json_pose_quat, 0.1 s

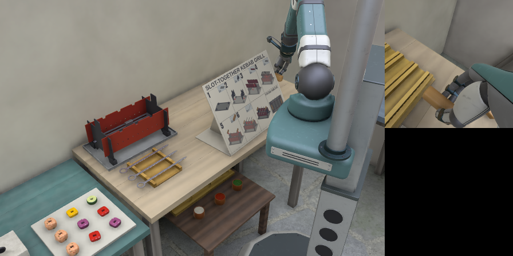R 342 -532 125, 36 25 -90, -21 -92 -34, 19, tips 15 28 124, 21 62 125, 4 62 125. Base. Camera -146 1130 1042, 40 -70 -59, -88 -48 -2
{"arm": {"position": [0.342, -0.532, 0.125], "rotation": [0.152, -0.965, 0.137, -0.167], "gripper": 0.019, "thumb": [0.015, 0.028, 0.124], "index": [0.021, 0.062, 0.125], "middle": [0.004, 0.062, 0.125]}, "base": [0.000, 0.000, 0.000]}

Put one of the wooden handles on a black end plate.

{"arm": {"position": [0.392, -0.524, 0.168], "rotation": [0.164, -0.962, 0.133, -0.173], "gripper": 0.004, "thumb": [0.016, 0.034, 0.122], "index": [0.021, 0.057, 0.124], "middle": [0.004, 0.060, 0.124]}}
